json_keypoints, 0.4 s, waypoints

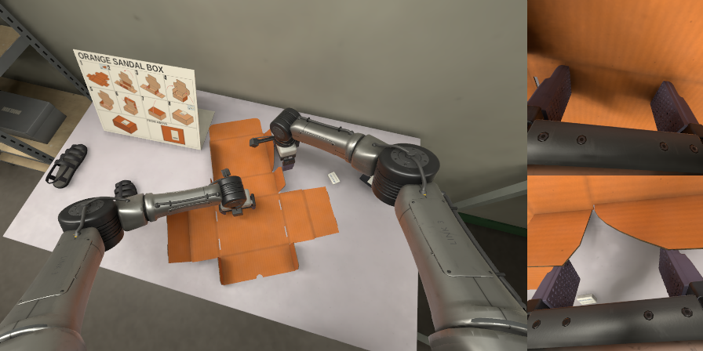R 577 -69 78, -7 -2 -100, 96 26 -7, 94. L 405 92 14, 0 0 -100, 18 -98 0, 94. Base. Head 0 69. Camera 216 1 804, 36 0 -93, 0 -100 0
{"right": {"points": [585.7, -66.0, 197.4, 522.7, -83.3, 81.9, 632.2, -53.9, 73.6]}, "left": {"points": [405.4, 91.8, 133.7, 415.4, 35.7, 13.7, 394.6, 147.7, 13.7]}, "base": [0.0, 0.0, 0.000], "head": [0.000, 1.200]}

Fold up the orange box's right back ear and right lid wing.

{"right": {"points": [574.2, -16.9, 190.6, 511.3, -29.9, 74.3, 622.4, -6.7, 67.3]}, "left": {"points": [405.5, 91.7, 122.8, 415.2, 35.5, 2.8, 394.6, 147.6, 2.8]}, "head": [-0.002, 1.199]}
